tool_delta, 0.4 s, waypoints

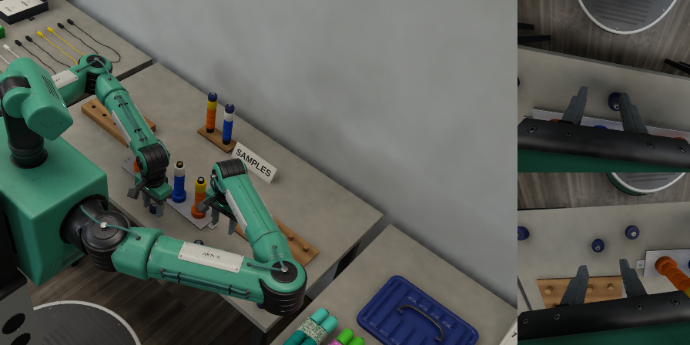R 55 1327 1100, 0 100 0, -83 0 56, 46. L -155 1416 1219, 0 100 0, -76 0 65, 46. Base. Camera 1477, 8 71 70, 99 -12 0

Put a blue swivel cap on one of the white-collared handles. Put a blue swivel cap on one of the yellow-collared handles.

R540367558501500496500 L485381504501500500500 B500500500
